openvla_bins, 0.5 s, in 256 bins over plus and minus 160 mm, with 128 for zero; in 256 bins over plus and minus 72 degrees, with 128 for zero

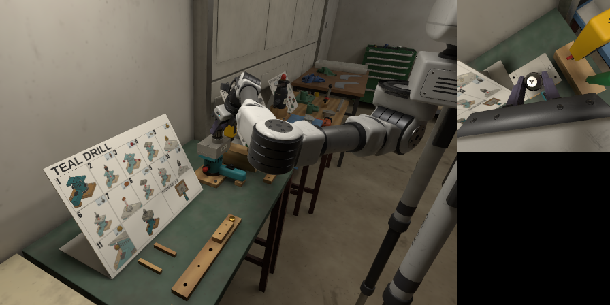R -40 -83 993, -44 54 72, 71 -29 65, 33. Base. Camera 593, 5 -88 -47

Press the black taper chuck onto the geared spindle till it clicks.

128 132 130 128 128 128 0 128 128 128
